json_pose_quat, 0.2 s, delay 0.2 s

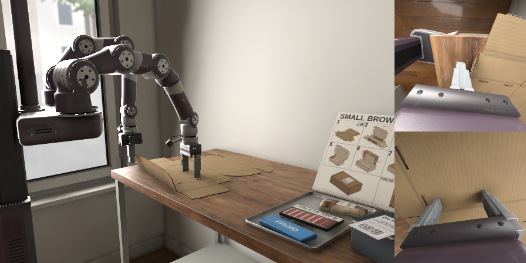R 518 -32 15, 1 0 -100, 2 100 0, 94. L 337 197 47, -1 0 -100, 100 -1 -1, 0. Base. Camera -128 -1233 411, 49 86 -16, 87 -50 -3
{"right": {"position": [0.518, -0.032, 0.015], "rotation": [0.003, 0.009, 1.000, 0.000], "gripper": 0.094}, "left": {"position": [0.337, 0.197, 0.047], "rotation": [0.004, -0.711, -0.703, 0.005], "gripper": 0.000}, "base": [0.000, 0.000, 0.000]}

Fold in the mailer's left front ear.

{"right": {"position": [0.514, -0.032, 0.004], "rotation": [-0.001, 0.008, 1.000, 0.000]}, "left": {"position": [0.396, 0.193, 0.022], "rotation": [0.000, -0.711, -0.703, 0.003]}}
